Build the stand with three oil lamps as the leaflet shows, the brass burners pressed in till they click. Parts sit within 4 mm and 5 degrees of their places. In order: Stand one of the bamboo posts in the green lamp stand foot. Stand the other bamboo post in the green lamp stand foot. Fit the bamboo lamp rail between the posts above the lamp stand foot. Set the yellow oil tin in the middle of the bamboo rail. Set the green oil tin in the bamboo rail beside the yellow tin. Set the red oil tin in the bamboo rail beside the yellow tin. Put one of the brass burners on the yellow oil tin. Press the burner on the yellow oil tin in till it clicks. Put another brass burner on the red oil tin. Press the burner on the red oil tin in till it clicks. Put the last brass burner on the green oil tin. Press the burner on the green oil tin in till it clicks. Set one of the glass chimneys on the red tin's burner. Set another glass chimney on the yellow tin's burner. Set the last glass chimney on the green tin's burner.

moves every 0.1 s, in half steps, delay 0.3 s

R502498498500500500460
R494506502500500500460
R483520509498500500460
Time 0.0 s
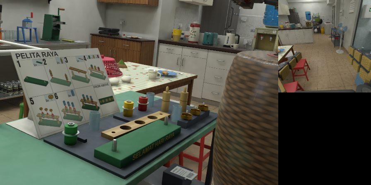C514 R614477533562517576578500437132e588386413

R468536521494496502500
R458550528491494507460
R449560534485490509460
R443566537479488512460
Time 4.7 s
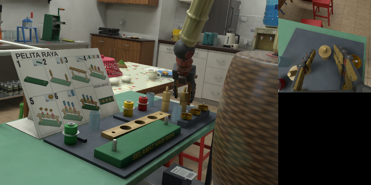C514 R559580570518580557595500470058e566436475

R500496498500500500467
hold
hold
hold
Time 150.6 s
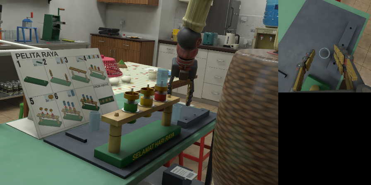C514 R548573532504589545599500490060e562415463

R500498498
R500512498
R500528498
R502542496
R500544498500502500500
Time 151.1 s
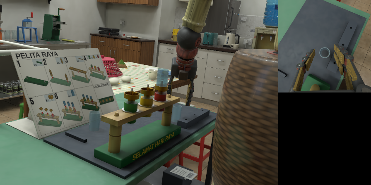C514 R547573532504589545599500490060e562416463

R500534498
R500520498
R502506496
R502500496
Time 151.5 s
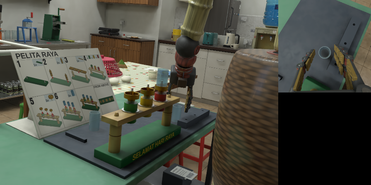C514 R547581532505590544599500489060e561422465

hold
hold
hold
R502496496500500500474
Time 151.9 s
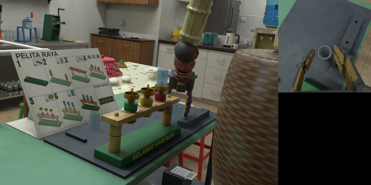C514 R547585532505589544599500489060e561425465

R502496496
hold
hold
hold
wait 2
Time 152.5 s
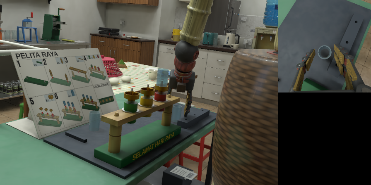C514 R547585532505590544599500489058e561425465

hold
hold
R500484498500500500496
R500470498
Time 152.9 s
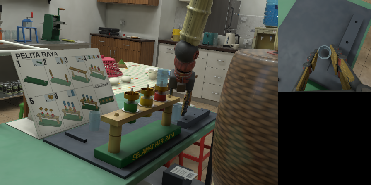C514 R547585532505590544599500489037e561425465

R500444498
R500424496
R499406492
R497396490
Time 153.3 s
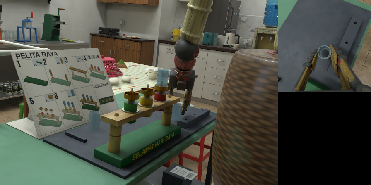C514 R547581532505590544599500489037e562420464

R495390486500498500500
R493390483
R488392475500494500500
R483394469500488498500
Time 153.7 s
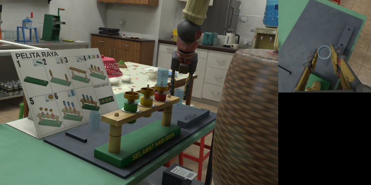C514 R547564531504589545599501489037e563407461

R479398460500486498500
R476404452498486500500
R469414440498486500500
R464424431500486500500
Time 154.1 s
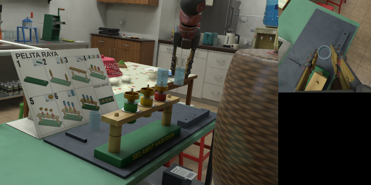C514 R544539526502589545600500495037e565382449

R457438419500486500500
R454450412498484500500
R452466408498484500500
R450480406498484500500
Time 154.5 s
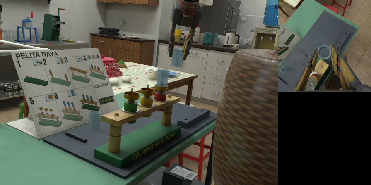C514 R537522513497589545600501505037e567368435

R448490404500486500500
R448496404498486500500
R450508404498486500500
R452522410498486502500
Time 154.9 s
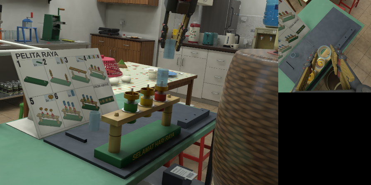C514 R528516497493589545599500515037e567363426

R462540425498490502500e463524487
R471552444
R485558467498498500500
R495552484
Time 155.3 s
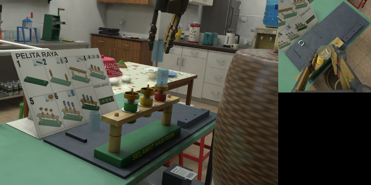C514 R517517477490589544597500524037e564363417

R501538494
R504522496
R502510498
R502506500
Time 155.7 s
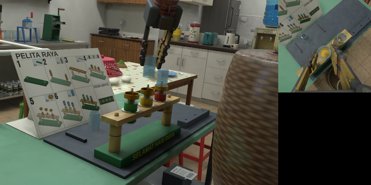C514 R512530469489590543597500526037e556373418

hold
R502500500
hold
hold
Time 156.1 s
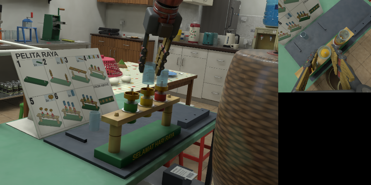C514 R512533468488590543597500526037e555375418

hold
hold
R504498502
R506498503
hold
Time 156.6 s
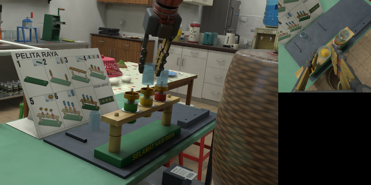C514 R512533468488590543597500526037e555375418

hold
hold
R504500500
R504504500
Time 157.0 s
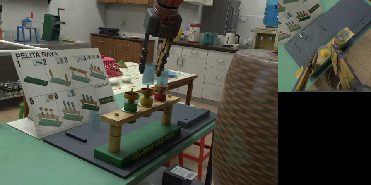C514 R512534469488590543597500526037e555375418

R504506500500500502500
R506508499
R506508499
R504508500
R502508500
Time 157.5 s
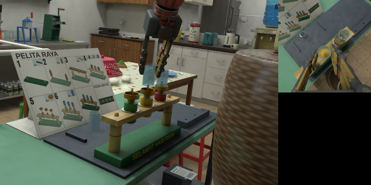C514 R512535469488589543597501526037e555377418

R502508500
R502506502
R504506500
R504508500
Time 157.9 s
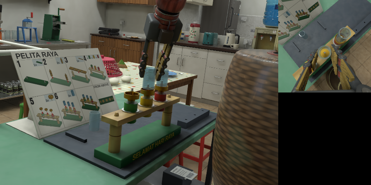C514 R513538468488589543597501526037e555379419

R504508500
R502508500
hold
R504496500
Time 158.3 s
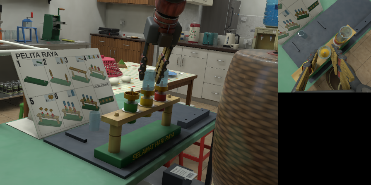C514 R512540469488589543597501526037e554380419

hold
hold
hold
hold
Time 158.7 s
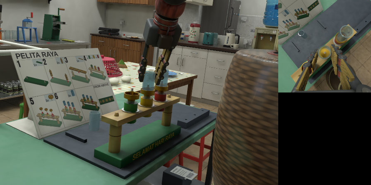C514 R512540469488589543597501526037e554381419

hold
R502498500500500500523
hold
hold
hold
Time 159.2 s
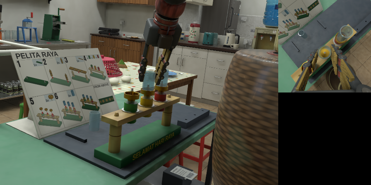C514 R512540469488589543597501526037e554381419

hold
hold
hold
hold
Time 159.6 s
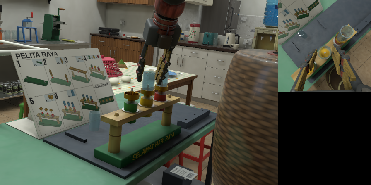C514 R512540469488589543597501526056e554381419

R504494500
R504484500
R502470502
R498450504
R493438507
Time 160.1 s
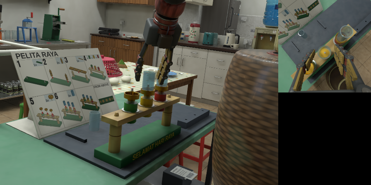C514 R512539468488589543597501526060e554380419

R481444512
R469464517502498500500
R454490526504496502500
R439510535504496502500
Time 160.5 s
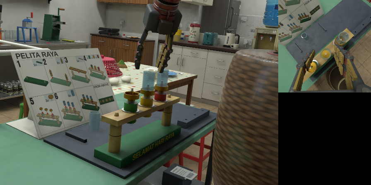C514 R511529469487589543597501526060e556373418

R429532540506494501500
R425548540508492503500
R427558538508490503500
R431562536508490505500
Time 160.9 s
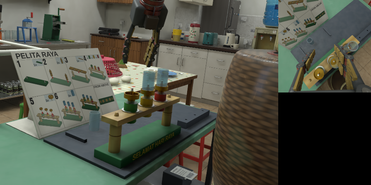C514 R497530477486588545596500529060e547375422

R435568536508492505500
R439574533508492505500
R444582529508490505500
R454584524508492505500
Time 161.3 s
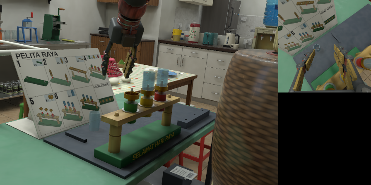C514 R482545485482585549594500535060e535391428

R469578519
R481568512502496502500
R492552505
R498538500
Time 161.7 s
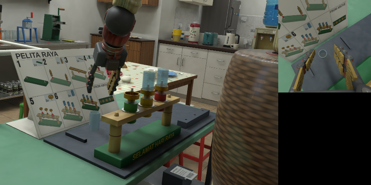C514 R471563491478582552592500539060e526410433

R502522500
R502510500500500502500
hold
R504500500
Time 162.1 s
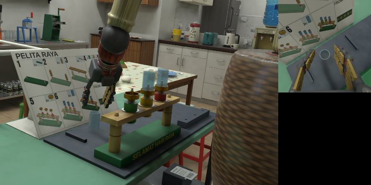C514 R470572491477582552591500541060e523419435

hold
hold
R504516500
R504538500
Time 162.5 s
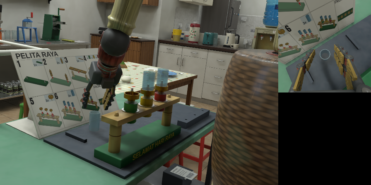C514 R469573491477582552592500540060e523420435

R504554500
R500552502
R504540500
R504524500
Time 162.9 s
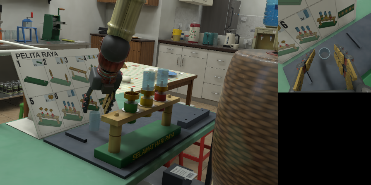C514 R469580491477582552592500540060e521426436

R504508500
hold
hold
hold
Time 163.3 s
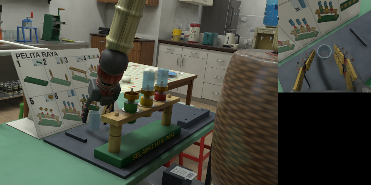C514 R470587491477582552592500540060e520432436

R502498500500500500474
hold
hold
hold
hold
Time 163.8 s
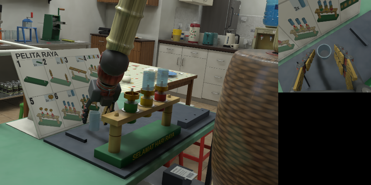C514 R470587491477582552592500540060e520432436

hold
hold
hold
hold
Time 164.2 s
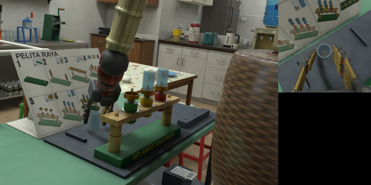C514 R470587491477582552592500540043e520432436

hold
R504494500500500500496
R504482500
R502466500
R504442500
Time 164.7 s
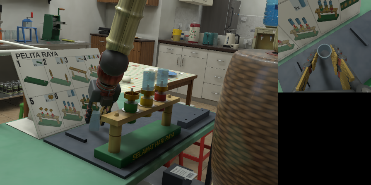C514 R470587491477582552592500540037e520432436

R506422498
R509402493
R515394485
R522392474500500500500
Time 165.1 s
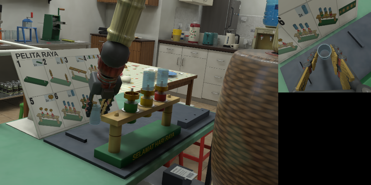C514 R470576491477582552591500540037e523423435

R529396465500498500500
R538404455
R548414446500498498500
R555430435
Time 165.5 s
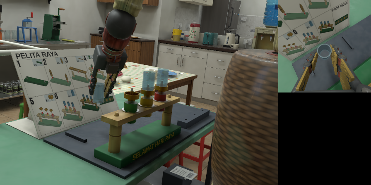C514 R474555486476582552591501541037e531403428

R560442429500498500500
R564452424500498500500
R565456420
R565462420498498498500
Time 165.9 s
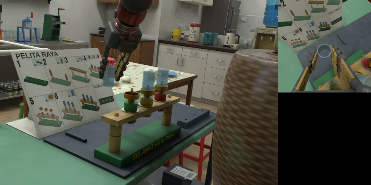C514 R484539472475582552590500543037e543388418

R560468429
R544482450
R526496472
R513508487e486502499
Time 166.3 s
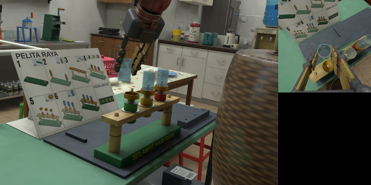C514 R497531456474582552590500544037e555379408

R507512493500500500500e482508502
R506514496e484512501
R506516498
R504510500
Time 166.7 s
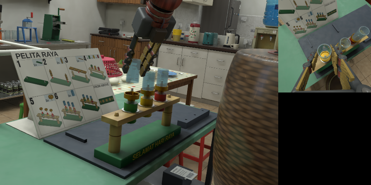C514 R500532452475582551590500544037e555378406

R504504500
R504500500
hold
hold
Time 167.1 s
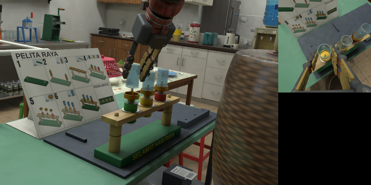C514 R500535452475582551590500544037e554381406

R502498502
R502502502
R504506500
R504508500
R504508500
R504508500
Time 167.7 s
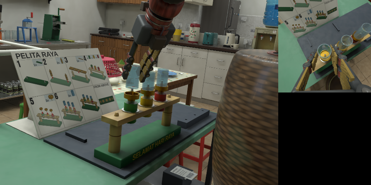C514 R500536452475582551590500544037e553382407

R504506500
R504506500
R504506502
R502506502
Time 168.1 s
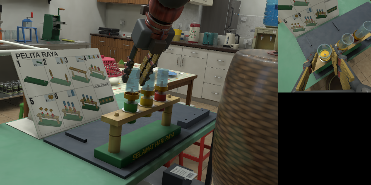C514 R500539452475582551590500544037e552384407

R502506500
R502506500
R504506500
R504506500
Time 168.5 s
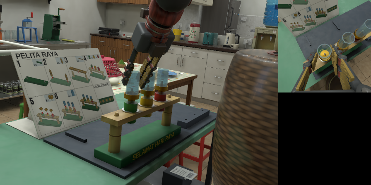C514 R500541452475582551590500544037e551385407

R504506500
hold
R502496500
hold
